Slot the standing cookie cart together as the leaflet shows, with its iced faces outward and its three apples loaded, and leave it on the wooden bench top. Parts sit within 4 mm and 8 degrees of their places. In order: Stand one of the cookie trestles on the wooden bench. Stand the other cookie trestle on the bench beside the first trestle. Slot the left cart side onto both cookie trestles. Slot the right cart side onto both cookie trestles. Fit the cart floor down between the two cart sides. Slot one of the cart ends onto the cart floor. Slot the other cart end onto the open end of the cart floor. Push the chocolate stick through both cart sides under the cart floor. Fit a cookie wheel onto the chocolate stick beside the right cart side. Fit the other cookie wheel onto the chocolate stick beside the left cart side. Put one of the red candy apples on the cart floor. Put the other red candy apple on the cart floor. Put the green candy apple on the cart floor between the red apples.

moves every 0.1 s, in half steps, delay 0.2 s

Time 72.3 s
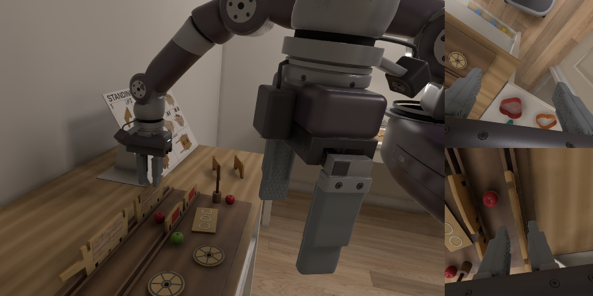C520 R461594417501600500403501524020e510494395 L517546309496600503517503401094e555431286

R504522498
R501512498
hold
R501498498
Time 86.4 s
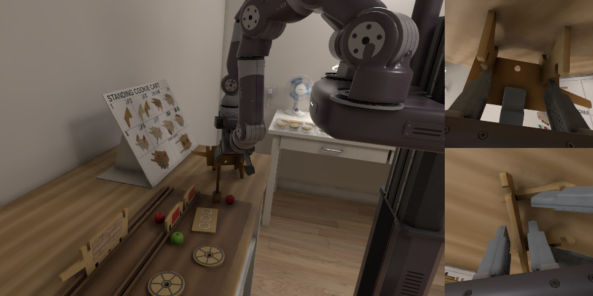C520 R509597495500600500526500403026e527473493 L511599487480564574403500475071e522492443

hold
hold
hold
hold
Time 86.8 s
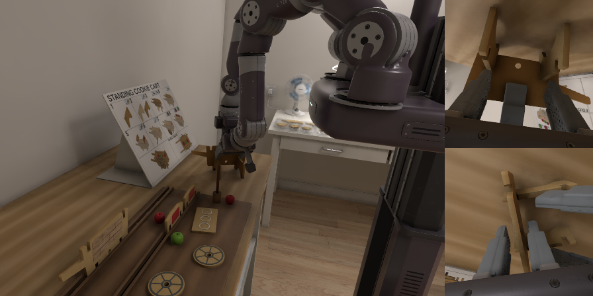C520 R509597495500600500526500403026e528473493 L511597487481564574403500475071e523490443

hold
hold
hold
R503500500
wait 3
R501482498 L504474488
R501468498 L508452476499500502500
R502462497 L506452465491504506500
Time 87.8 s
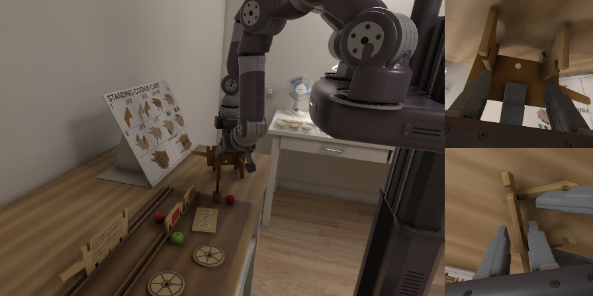C520 R509597495500600500526500403026e528472493 L511597487481564574403500475071e523488442

R502468497 L499460457482506512500
R501480498 L492464450475508514500
L485464442471508516495
L477464436468508517500
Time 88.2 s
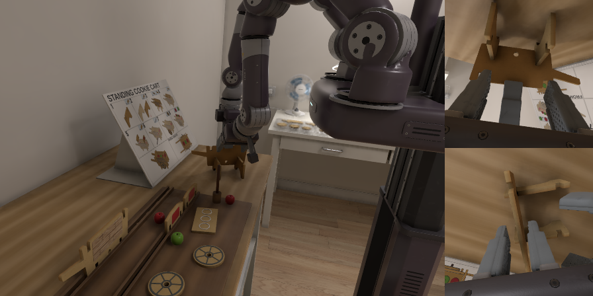C520 R509590495500600500526500404026e530466492 L511587479479570569403492478071e524475437

L471464430467508518490
L464464423467506515500
L457466415465504514493
L450468408465502512500
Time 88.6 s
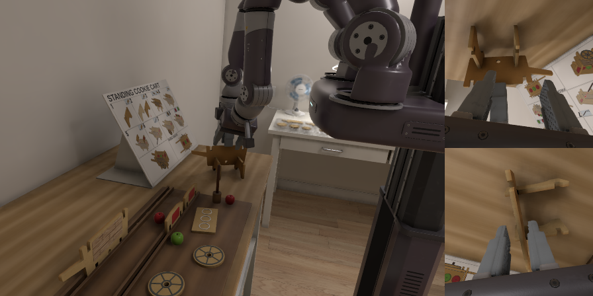C520 R509590495500600500526500403026e530466492 L505580465473580553404476487060e525462429

L446470404466500510494
L447476403468498507500
L445480402469498502494
L445486402471498499500
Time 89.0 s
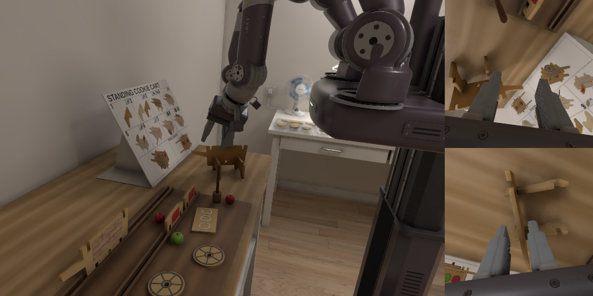C520 R509590495500600500526500403026e530466492 L493573443467589531406466497047e525453418

L445490402472496497493
L447496403476498492500
L450500408480500490500
L467500439486498495500
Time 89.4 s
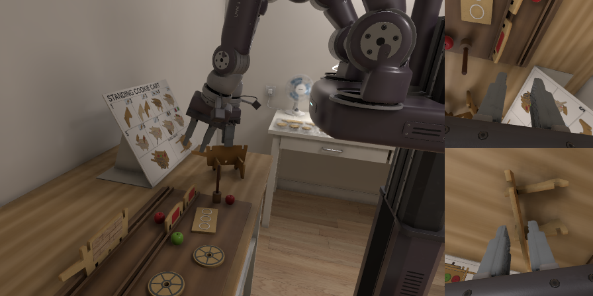C520 R509590495500600500526500403026e530466492 L482571425468594515405468501034e521450408

L486496475e487498493
L497494493497500500500
Le471488506
Le470488508
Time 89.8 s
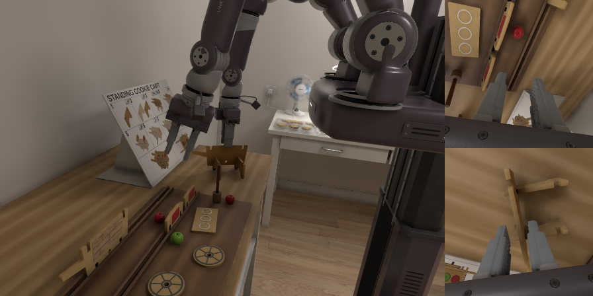C520 R509590495500600500526500404026e531466492 L477571415472596508404472503034e519451405

Le470488508
Le470488508
L503498500
L501498496498500499500
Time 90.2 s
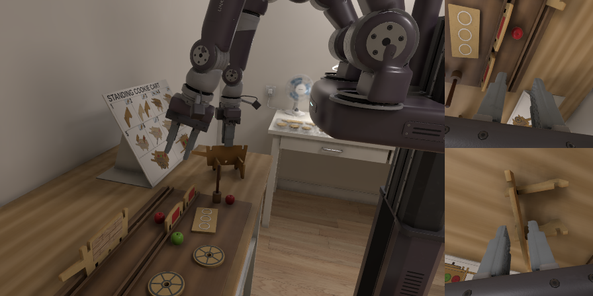C520 R509590495500600500526500404026e530466492 L477571415472596507404472504034e519451405

L483504466495500494500
L460512432491502489500
L454518423491504486500
L459518431495506487500
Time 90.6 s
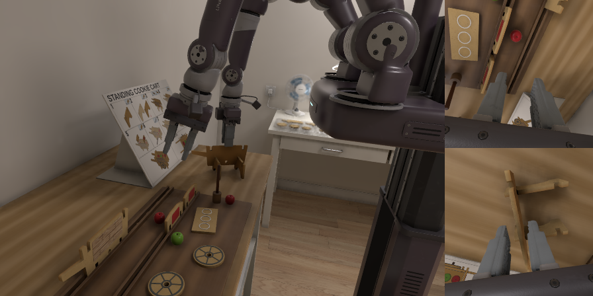C520 R509590495500600500526500404026e530466492 L474572410475597505403475505034e512451402

L461516435497506488500
L460522429495508487500
L454530420493512485500
L450540419496514485500
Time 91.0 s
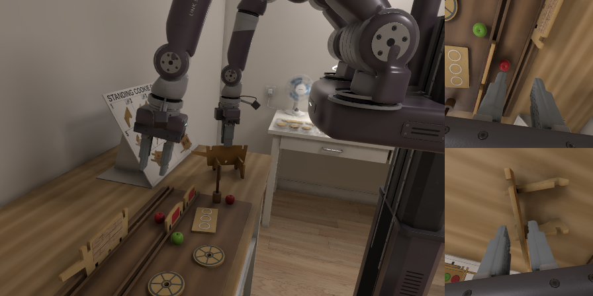C520 R509590495500600500526500403026e531466492 L464576396485599501402485510034e503458393

L452544423498514486500
L459540434498512489500
L472532453499510492500
L488518476
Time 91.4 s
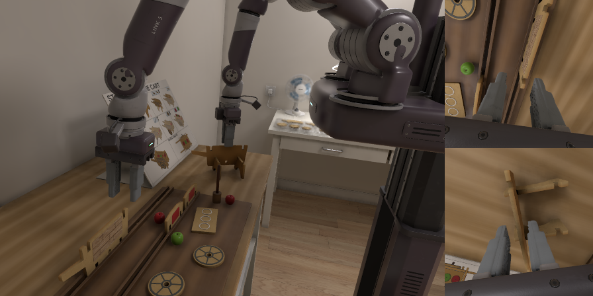C520 R509590495500600500526500403026e531466492 L453585379497600501402497520034e496472383

L499504492
L503498500499502502500
hold
L500498503500500500500
